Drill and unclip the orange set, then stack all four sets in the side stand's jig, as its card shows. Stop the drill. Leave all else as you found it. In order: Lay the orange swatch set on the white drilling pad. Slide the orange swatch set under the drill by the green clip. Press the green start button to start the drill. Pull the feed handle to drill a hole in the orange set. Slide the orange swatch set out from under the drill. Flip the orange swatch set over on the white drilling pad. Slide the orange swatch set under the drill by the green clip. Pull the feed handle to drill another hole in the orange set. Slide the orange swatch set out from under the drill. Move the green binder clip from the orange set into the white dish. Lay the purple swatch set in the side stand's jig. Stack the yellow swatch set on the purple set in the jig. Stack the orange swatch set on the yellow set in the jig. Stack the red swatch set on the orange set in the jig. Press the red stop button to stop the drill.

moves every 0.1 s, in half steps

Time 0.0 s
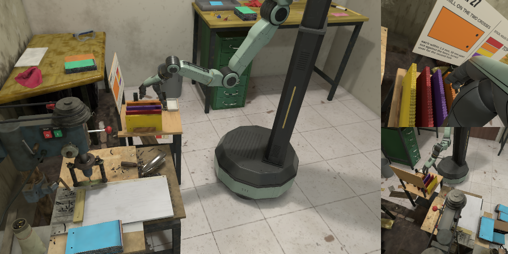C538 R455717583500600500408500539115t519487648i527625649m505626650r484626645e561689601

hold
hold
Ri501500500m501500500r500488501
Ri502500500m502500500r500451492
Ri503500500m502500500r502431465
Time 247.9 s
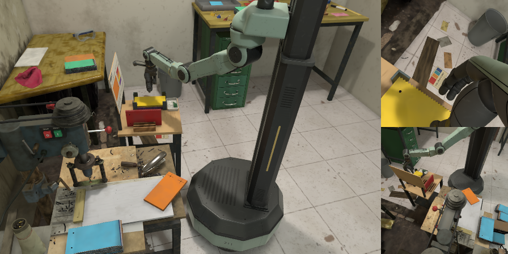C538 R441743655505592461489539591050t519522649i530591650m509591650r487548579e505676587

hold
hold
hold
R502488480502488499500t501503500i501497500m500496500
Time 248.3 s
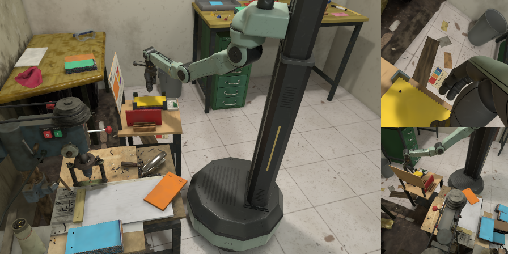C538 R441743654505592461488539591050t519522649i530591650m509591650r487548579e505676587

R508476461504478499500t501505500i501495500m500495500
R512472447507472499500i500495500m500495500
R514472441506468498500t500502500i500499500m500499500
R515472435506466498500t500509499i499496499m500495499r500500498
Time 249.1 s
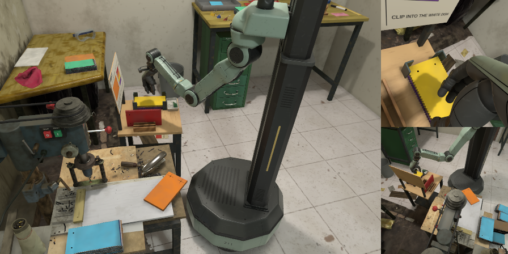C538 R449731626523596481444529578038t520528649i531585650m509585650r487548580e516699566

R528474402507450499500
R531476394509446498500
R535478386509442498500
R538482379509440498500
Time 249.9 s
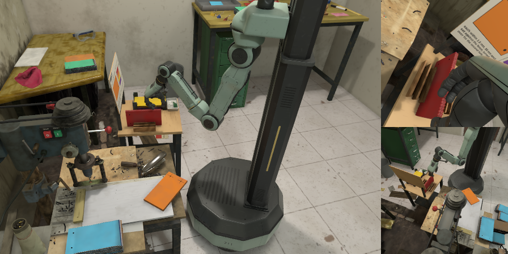C538 R464726576524594523403523507038t520527649i531585650m508585650r487548580e538716538

R544524377510436490500
R543530380509436488500
R544532381507434487500
R546534383507434487500
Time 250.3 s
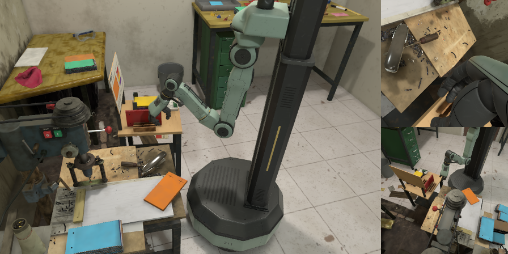C538 R473732551516590541413533463038t520527649i531585650m508585650r487548580e553720528

R547534382507434487500
R547534385507434487500
R546534390507436487500
R546534396507438487500
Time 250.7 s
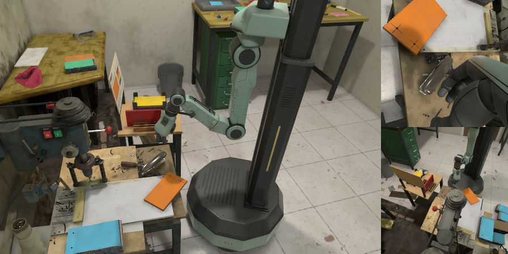C538 R482739526501585552444544430038t520527649i531585650m508585650r487548580e566720525

R544534397507438489500
R544534400506440488500
R542534401506440488500
R540534402505440491500
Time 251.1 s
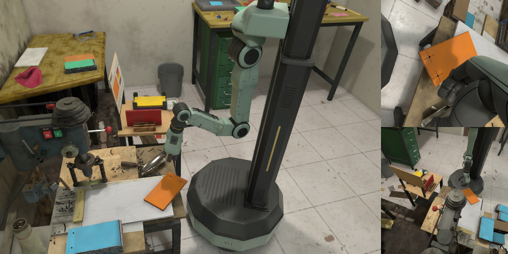C538 R490746504483582555485553416038t520527649i531585650m508585650r487548580e570720528

R542536404505440491500
R542538404507440489500
R538540402509438488500
R532546399511434489500
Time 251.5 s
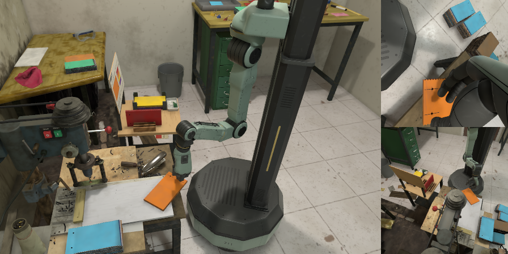C538 R497755483464580549527559424038t520527649i531585650m508585650r487548580e567720528

R530554398514430492500
R519562407515432493500
R507564421516438498500
R497552444513454500500
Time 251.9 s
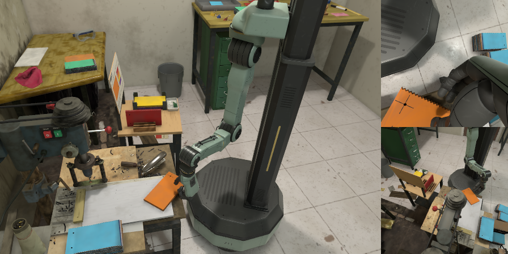C538 R499768463446575538559566454038t520527649i531585650m508585650r487548580e559720521

R493536465509470498500
R495518484503484498500
hold
hold
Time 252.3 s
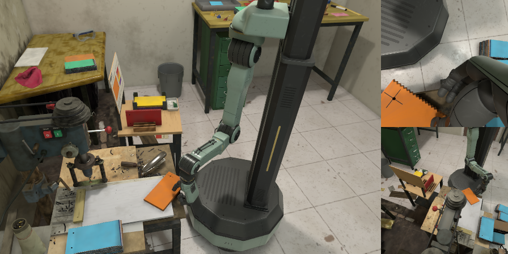C538 R498771460443574535564567462038t520527649i531585650m508585650r487548580e557720517

hold
hold
hold
hold
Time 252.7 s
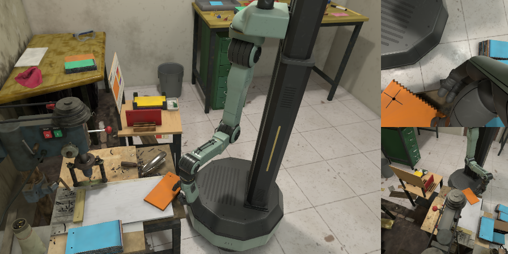C538 R498771460443574534564567462038t520527649i531585650m508585650r487548580e557720517

hold
hold
hold
hold
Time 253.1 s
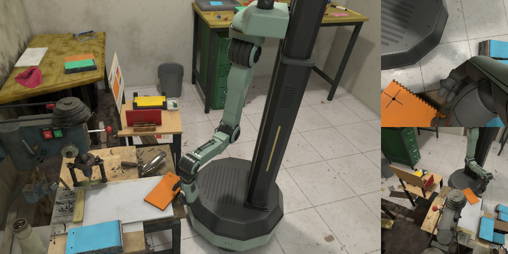C538 R498771460443574534564567462038t520527649i531585650m508585650r487548580e557720517

hold
hold
hold
hold
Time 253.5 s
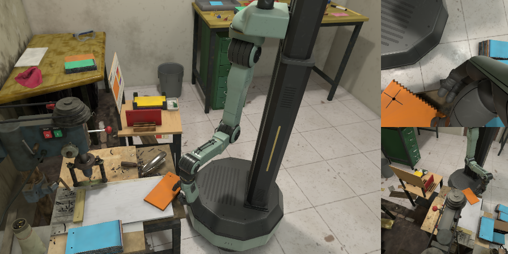C538 R498771460443574534564567462038t520527649i531585650m508585650r487548580e557720517

hold
R488514507501500502500
R477528513
R475522514500502503500
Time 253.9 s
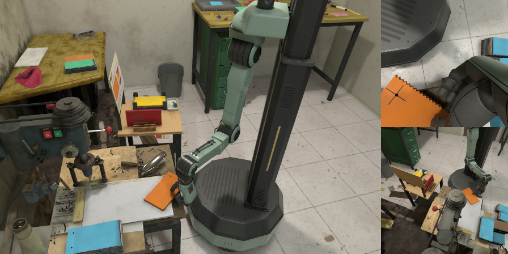C538 R494775462442574535563568462038t520527649i531585650m508585650r487548580e557720517

R477506513501500504500
R480500513504500505500
R483498511505500506500
R492492503507500512500
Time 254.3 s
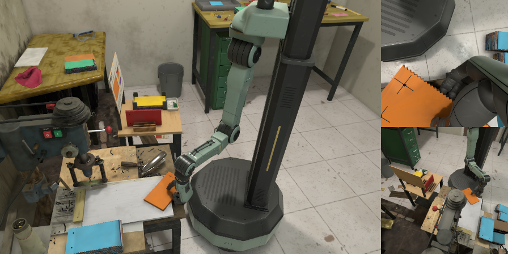C538 R490775465439570537560572464038t520527649i531585650m508585650r487548580e557720517

R502486499512500521500
R508482497515500529500
R509482495517500532500
R508486497516500530500
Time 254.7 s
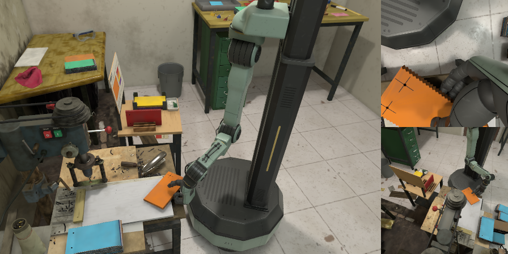C538 R491770464426550545543587474039t520527649i531585650m509585650r487548580e558720518

R503488498515500526500
R502490499511500517500
R502492499506500511500
hold
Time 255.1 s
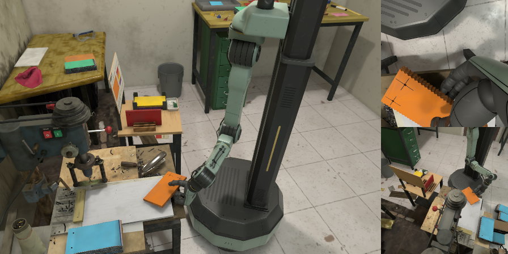C538 R491768464421537548532593480039t520527649i531585650m509585650r487548580e559720517

Rm499499500
hold
hold
Rm500499499
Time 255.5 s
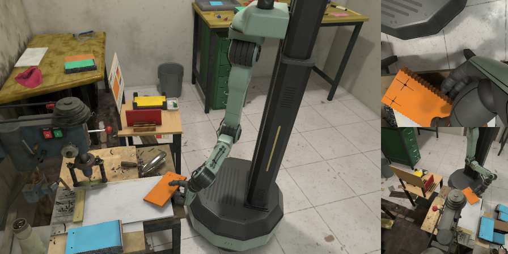C538 R491768464421537548532593480039t520527649i531585650m508585650r487548580e559720517

hold
Rt500502500i500497500
Rt500505500i500494500m501500500
hold
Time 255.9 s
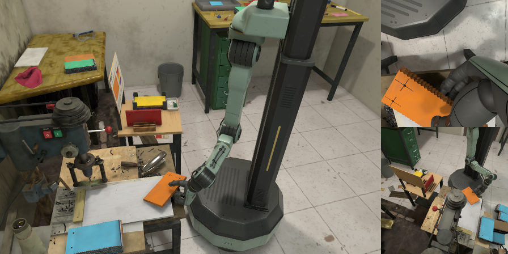C538 R491768464421538548532593480034t520531649i531582650m508585649r487548580e559720517

Rt500504500i500500499
Rt500504500
Rt500504500i500502500
Rt500504500i500501500
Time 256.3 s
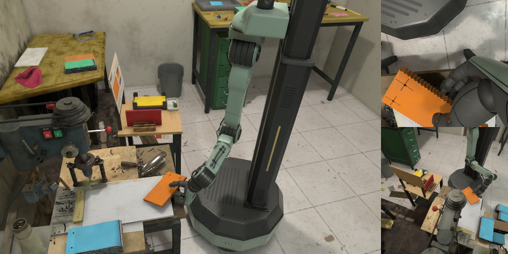C538 R491768464421538548532593480030t520535649i531584650m509585650r487548580e559720517

Rt499503500i500501500
Rt499503500
Rt500503500
Rt500503500
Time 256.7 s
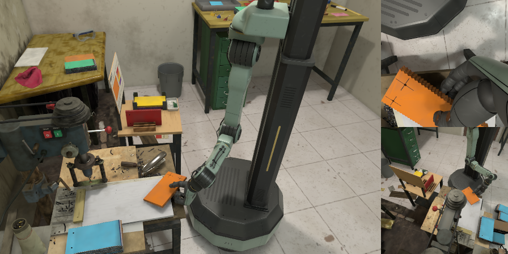C538 R491768464421538548532593480027t519539649i531585650m509585650r487548580e559720517

Rt500503500
Rt500503500
Rt500503500
Rt500503500
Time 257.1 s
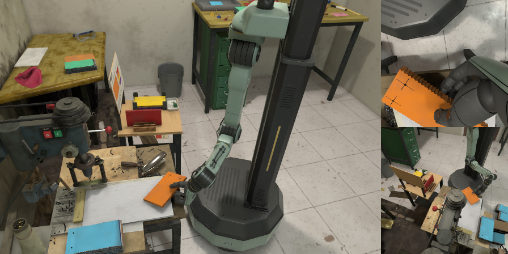C538 R491768464421538548532593480023t520543649i531585650m509585650r487548580e559720517

Rt500503500
Rt500503500
Rt500503500
Rt500503500
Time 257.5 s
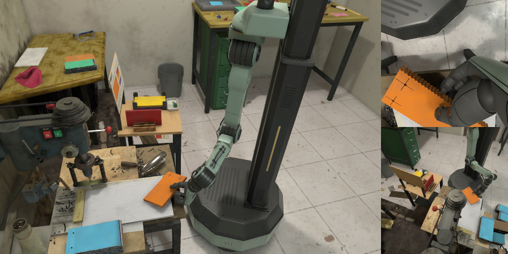C538 R491768464421538548532593480019t520547649i531585650m509585650r487548580e559720517

Rt500503500
Rt500503500
Rt500501499i499499500m499499500
Rt501510496i499494499m499494499r500500497
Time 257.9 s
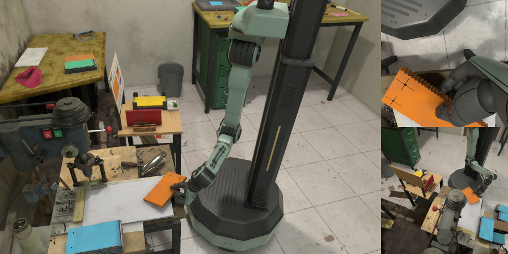C538 R491768464421538548532593480015t520550648i531584650m508584650r487548580e559720517

Rt502519491i499489497m499489496r500500496
Rt503524489i499487497m500487496
Rm500489496r500500497
Rr500500497
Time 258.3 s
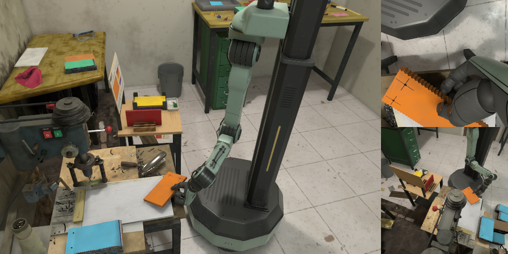C538 R491768464421538548532593480008t521555646i531581649m508581649r487549575e559720517

Ri498488497m499488496r500500497
Rr500500497
Rr500501497
hold
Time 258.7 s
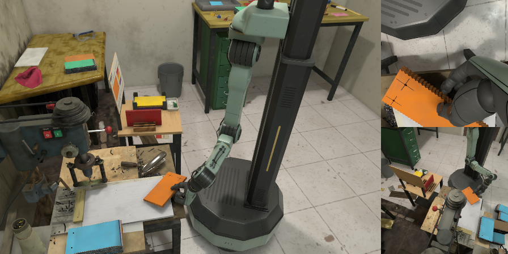C538 R491768464421538548532593480007t520555646i530581649m508581649r487549571e559720517

Ri499488497r500501497
hold
hold
Rr500502499
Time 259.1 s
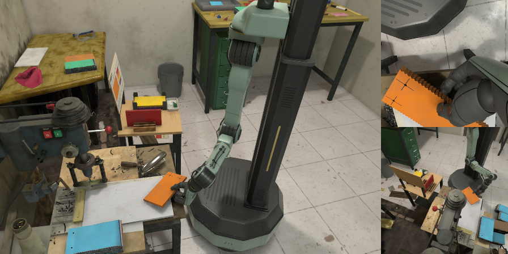C538 R491768464421538548532593480007t520554646i530581649m508581649r487550568e559720517

R500500500
hold
hold
hold
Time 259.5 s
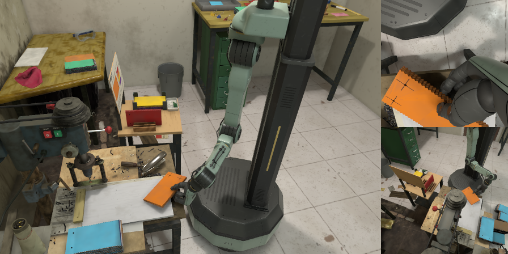C538 R491768464421538548532593480007t520554646i530581649m508581649r487552568e559720517

hold
hold
hold
hold
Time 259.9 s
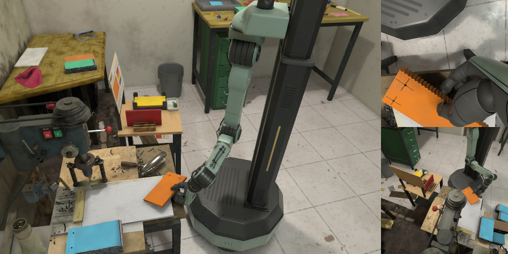C538 R491768464421538548532593480007t520554646i530581649m508581649r487552568e559720517

hold
hold
hold
hold
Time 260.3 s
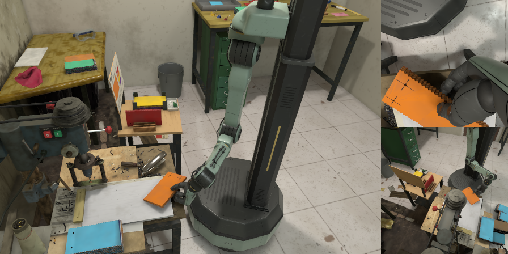C538 R491768464421538548532593480007t520554646i530581649m508581649r487552568e559720517

hold
hold
hold
R500478500
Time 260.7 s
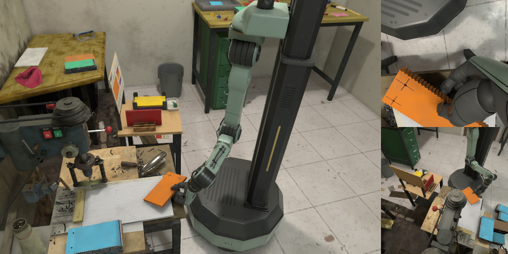C538 R491767464421538548532593480007t520554646i530581649m508581649r487552568e559720517

R497452502500504503500
R487432513497520512500
R477424528492538522500
R464426548484552528500
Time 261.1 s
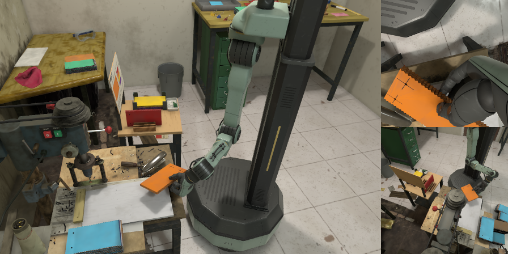C538 R488752470428532561517594470007t521554646i530581649m508580649r487552568e558720515

R456432564477560533500
R454442574472562532500
R454448581471562531500
R455450586469560529500
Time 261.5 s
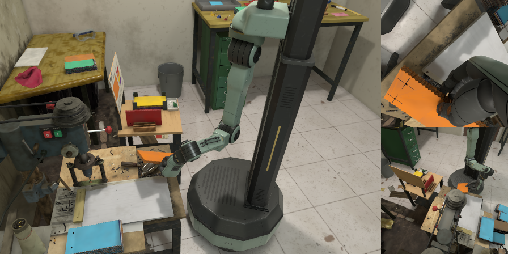C538 R479739488456534583476585452007t521554646i530581649m508580649r487552568e557720517

R456452590468560527500
R456454593468560527500
R457454592468560527500
R457454592467560529500
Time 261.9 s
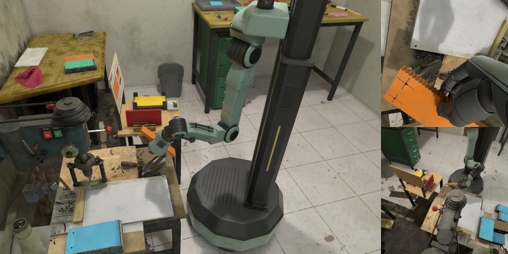C538 R472730509487551585438563453007t521554646i530581649m508580649r487552568e555720519

R457454594467560529500t501521490
R460456595468558527500
R463456592468556527500
R464456594468556530500
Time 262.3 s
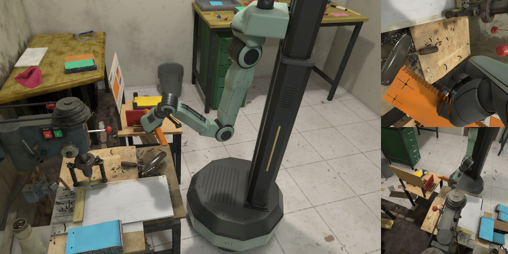C538 R465721529510571570410537475007t520554646i530581649m508580649r487552568e549719520

R464456597469558532500
R464456600467558533500
R464456600467558533500
R465456601467558533500
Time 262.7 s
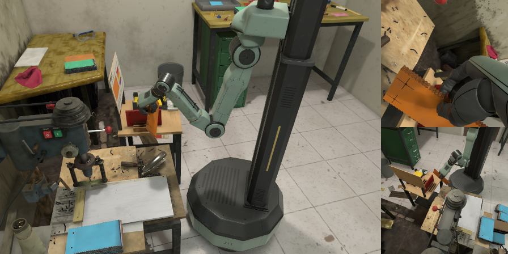C538 R458712550515589542401511513007t520554646i530581649m508580649r487552568e540718525

R468458601469558532500
R469458606472558532500
R468458611475560533500
R469464616478560527500
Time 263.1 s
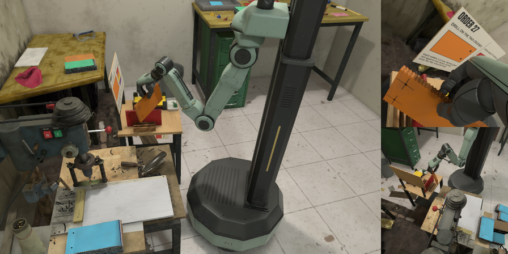C538 R451703573506599516416496555007t520554646i530581649m508580649r487552568e529714534

R470474617482560519500
R471488619489556511500
R473504618494552505500
R476520618494548499500
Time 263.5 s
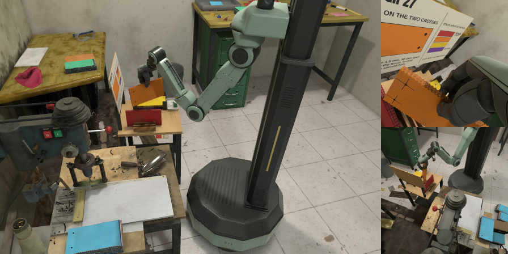C538 R446702599503600504446498584007t520554646i530581649m508580649r487552568e519708546

R477530617493544495500
R479536610491538492500
R480540602488534491500
R484540596485532491500
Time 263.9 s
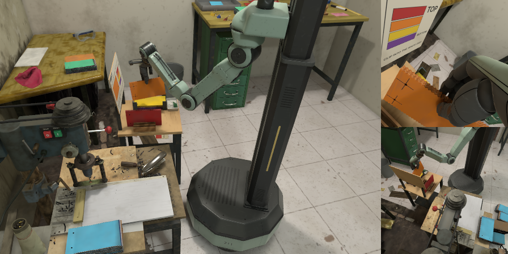C538 R443711622510599493473510596007t520554646i530581649m508580649r487552568e510700558

R487538587485528491500
R488532573488524494500
R492524555492518496500
R495514532495510497500
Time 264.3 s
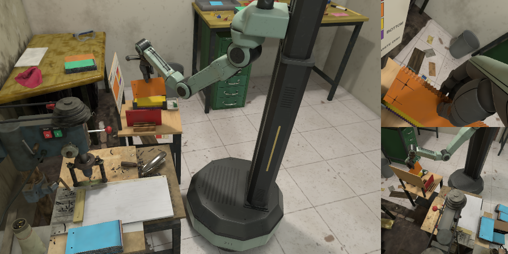C538 R441717636512597481490520597007t520554646i530581649m508580649r487552568e504689569

R497506512
hold
hold
hold
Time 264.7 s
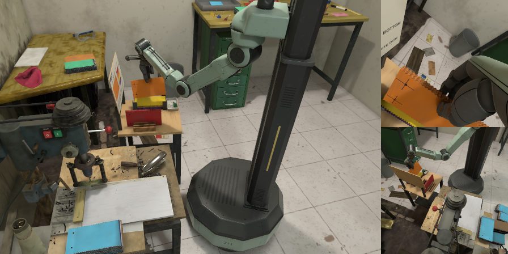C538 R441717637513597481491520597007t520554646i530581649m508580649r487552568e504688571

hold
hold
hold
hold
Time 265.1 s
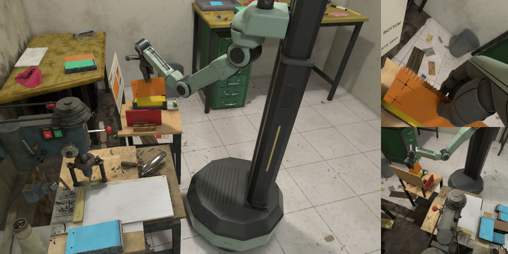C538 R441717637513597481491520598007t520554646i530581649m508580649r487552568e504688571

hold
hold
hold
hold
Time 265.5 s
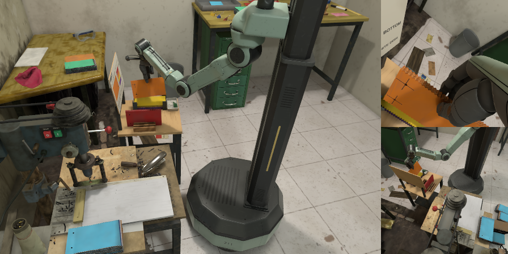C538 R441717637513597481491520597007t520554646i530581649m508580649r487552568e504688571

hold
hold
hold
hold
